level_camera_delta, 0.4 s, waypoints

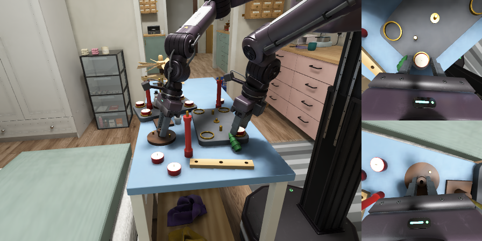R -81 345 629, -31 94 -14, -41 0 91, 23. L 175 327 600, -18 96 20, 72 -1 70, 49. Base. Camera 1193, -2 44 90, 100 4 0

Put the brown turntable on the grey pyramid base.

R518473508500476501490 L493470487500497501500 B500500500
